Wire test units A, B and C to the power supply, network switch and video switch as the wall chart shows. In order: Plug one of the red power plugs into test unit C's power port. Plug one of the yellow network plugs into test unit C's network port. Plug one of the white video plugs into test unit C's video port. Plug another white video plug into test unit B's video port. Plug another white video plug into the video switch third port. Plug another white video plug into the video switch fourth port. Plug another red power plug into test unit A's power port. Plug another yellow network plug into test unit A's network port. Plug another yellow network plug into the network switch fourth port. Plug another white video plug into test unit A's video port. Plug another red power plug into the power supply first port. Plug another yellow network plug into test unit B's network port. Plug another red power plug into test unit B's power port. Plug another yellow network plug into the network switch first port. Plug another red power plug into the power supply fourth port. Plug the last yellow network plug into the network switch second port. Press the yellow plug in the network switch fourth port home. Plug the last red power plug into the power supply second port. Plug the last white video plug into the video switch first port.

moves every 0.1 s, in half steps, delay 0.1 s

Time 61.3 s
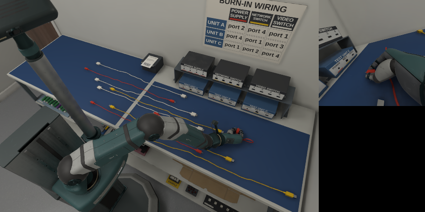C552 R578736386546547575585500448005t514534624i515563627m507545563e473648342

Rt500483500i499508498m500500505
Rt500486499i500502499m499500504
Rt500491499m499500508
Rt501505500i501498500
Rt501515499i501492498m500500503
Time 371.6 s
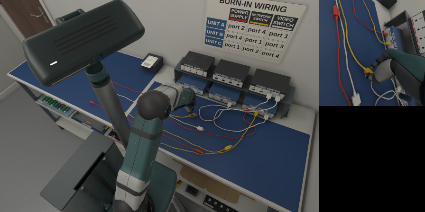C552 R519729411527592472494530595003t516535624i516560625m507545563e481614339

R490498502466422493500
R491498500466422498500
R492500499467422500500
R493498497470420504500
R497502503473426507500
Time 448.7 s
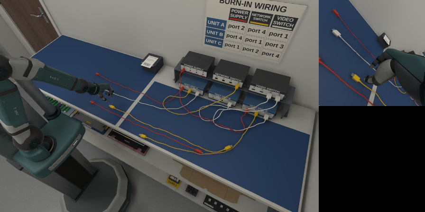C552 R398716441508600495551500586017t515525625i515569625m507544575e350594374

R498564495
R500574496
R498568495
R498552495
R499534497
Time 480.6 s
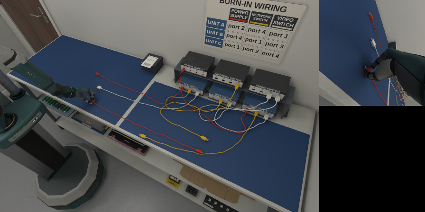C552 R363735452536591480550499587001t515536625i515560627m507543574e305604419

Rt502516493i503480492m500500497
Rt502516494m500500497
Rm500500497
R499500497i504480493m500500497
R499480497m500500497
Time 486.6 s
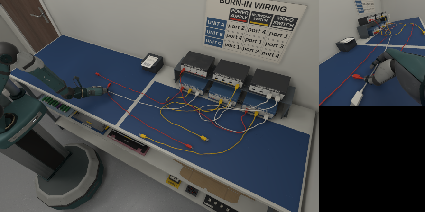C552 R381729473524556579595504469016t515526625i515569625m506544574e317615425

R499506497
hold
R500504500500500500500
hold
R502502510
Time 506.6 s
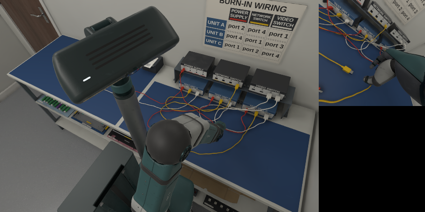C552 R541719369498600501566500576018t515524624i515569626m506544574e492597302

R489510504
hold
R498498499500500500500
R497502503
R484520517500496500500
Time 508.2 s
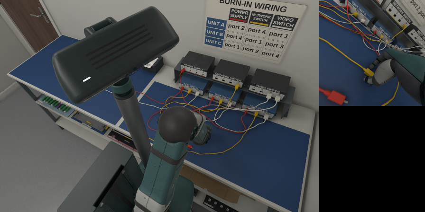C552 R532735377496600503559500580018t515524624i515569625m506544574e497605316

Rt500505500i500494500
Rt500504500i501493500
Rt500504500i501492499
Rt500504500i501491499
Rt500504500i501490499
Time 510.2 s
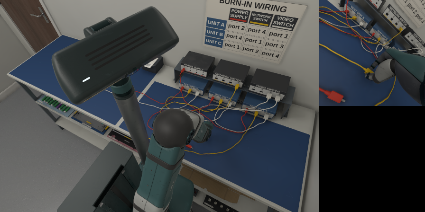C552 R531730377496600503559500580002t515535624i515560627m507544566e494602312

hold
hold
hold
R503500499
hold
hold
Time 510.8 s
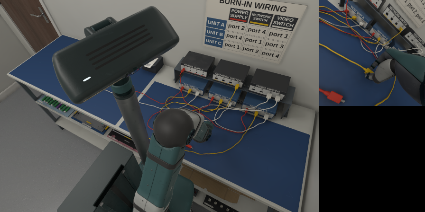C552 R532730377496600503560500580002t515535624i515560627m507544564e495602312

hold
R499498508485478493500
R498498519468456488500
R497500525458438485500
R496498529456428485500
R494498528456422486500
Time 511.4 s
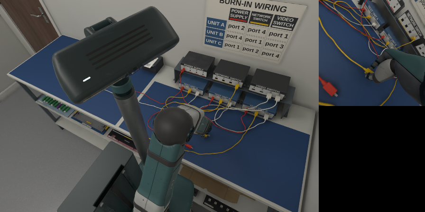C552 R532730380506598483534514593002t515535624i515560627m507544564e495603314

R493498525456418491500
R494500524459418494500
R494500524461416498500
R495498522464416501500t503516495i503481493m500501499
R497500521467418505500
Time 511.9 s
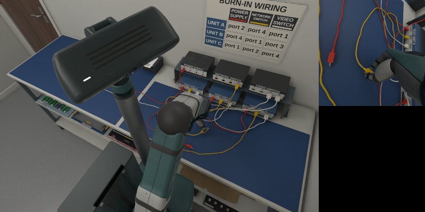C552 R532729386537585462465550579002t515535624i515560626m507544564e496611325

R506508525473426507500
R516516532478440510500
R525522536486468507500
R526522534
R518514519
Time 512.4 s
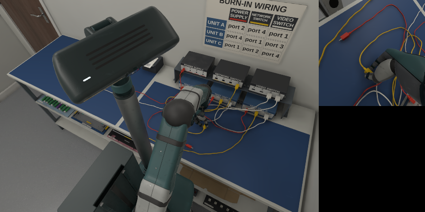C552 R535731394553580470427560533003t517534624i515559626m507545563e499623336

hold
hold
hold
hold
Rt500514496i502485495
Rt500506498i501494498
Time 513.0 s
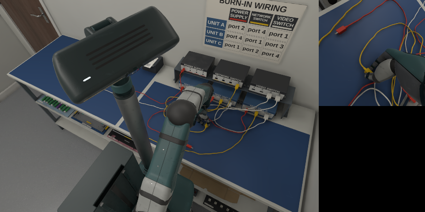C552 R538733396553580470427560533003t517534624i515559626m507545563e501626338

R500500500t500499500i500501500
Rt500497500i499503500
Rt500495500i499504500
Rt500488500i500512499m500499504
Rt499491500i500512499
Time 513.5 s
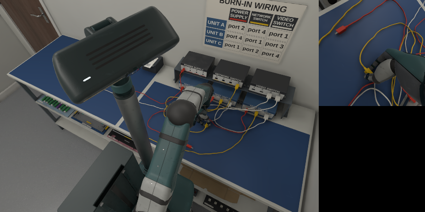C552 R538733396553580470427560533009t517530625i515563626m507545563e501626338

Rt499496500i500512499m500499508
Ri500509499m500500505
Ri499509500m500500506
R498500499
R497478501m500500503
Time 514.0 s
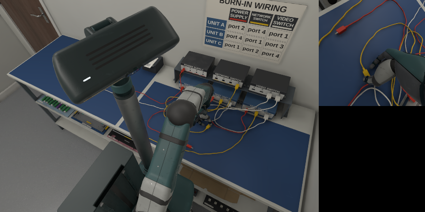C552 R538733396553580470427560533018t516524625i516569623m507544571e501626338

R495450502t499500500i499506502
R509432495505514498500i500498501
R532426488511536494500i500494501
R558448478519560493500
R574476472524580491500
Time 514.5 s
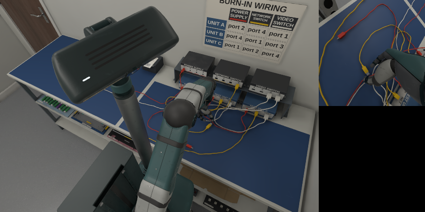C552 R542718395549580466437560550020t515524625i515572626m507544574e501617330

R583490467528588491500
R585492464532590493500
R584490459533588495500
R584490455535586496500
R583492452538586498500
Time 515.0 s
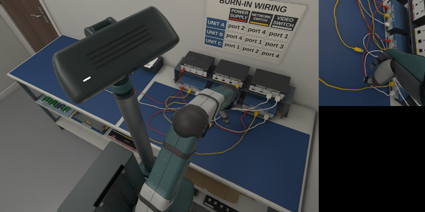C552 R561716386524588459496543590019t515524625i515571626m507544574e506613321

R581492447540586499500
R580492440542584499500
R578492434544582500500
R576494429548582500500
R573496426551580499500
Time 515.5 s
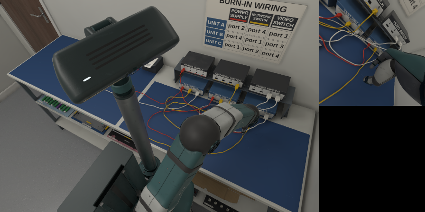C552 R584714371498600492573507568019t515524625i515571626m507544574e511607307

R572496423555578499500
R570498418557574500500
R566498413560572499500
R563500410563570496500
R562502407568566496500
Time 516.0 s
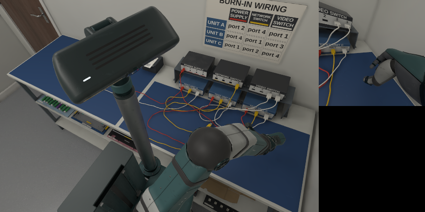C552 R601712354508592539599489507019t515524625i515571626m507544574e514606299

R560504406569562494500
R551506416562552493500
R541506433553540494500
R525504459533524495500
R511502481
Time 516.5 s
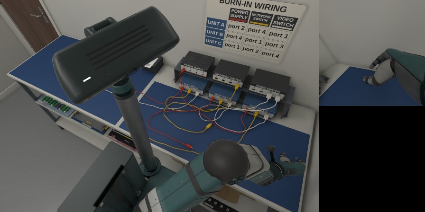C552 R617711333543553573587499450019t515524625i515570626m507544574e525612293

hold
R499500497
R499500497500500500500
B497500500
R500500500 B490500500
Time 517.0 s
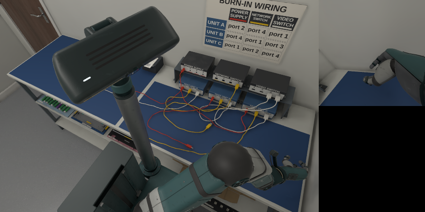C552 R618711332544551573586500448019t515524625i515570626m507544574e525612293

B482500500
B474500500
B466500500
B459500500
B453500500
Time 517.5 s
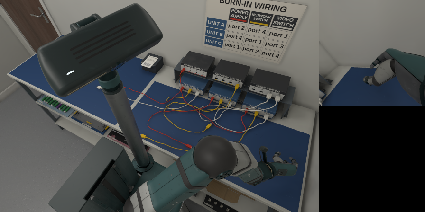C552 R609712337544551574586500448019t515524625i515570626m507544574e516612298

B447500500
B442500500
B438500500
B434500499
B432500499
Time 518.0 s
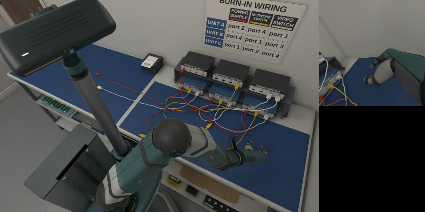C552 R579711354544551573586500448019t515524625i515570626m507544574e483612317

B431500500
B430500500
B430500500
B432500500
B435500500
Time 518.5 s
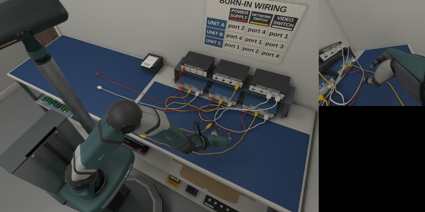C552 R549711371544551573586500448019t515524625i515570626m507544574e457612332

B439500500
B443500500
B448500499
B453500499
B460500500
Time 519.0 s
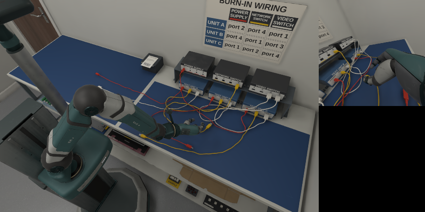C552 R521711388544551573586500448019t515524625i515570626m507544574e428612349

B467500500
B475500500
B483500500
B491500500
hold
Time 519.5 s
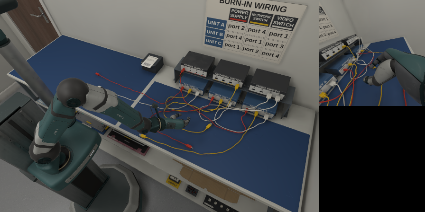C552 R506711396545551573586500448019t515524625i515570626m507544574e414612357

hold
hold
hold
R524520485500504500500
R553544469500508500500
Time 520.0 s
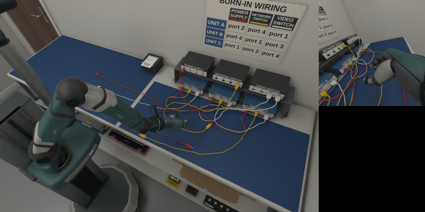C552 R506711396544551573586500448019t515524625i515570626m507544574e413612357

R576562458500510500500
R584568450500512500500
R573562454500510500500
R555546461500508500500
R530524476
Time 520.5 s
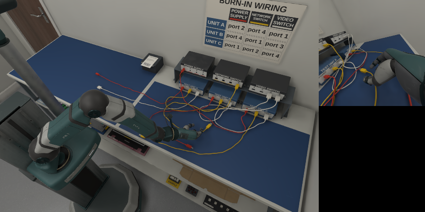C552 R526728385551552569580500440019t515524625i515570626m507544574e430630355

hold
hold
hold
hold
hold
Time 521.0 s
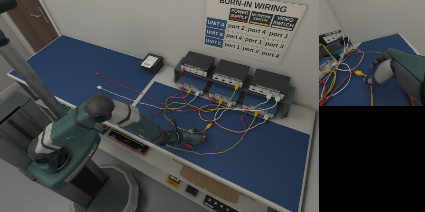C552 R529730383552552568579500439019t515524625i515570626m507544574e431632354

R520504518500498500500
R543512537500496500500
R548520544500494500500
R542520539
R526522525500498500500
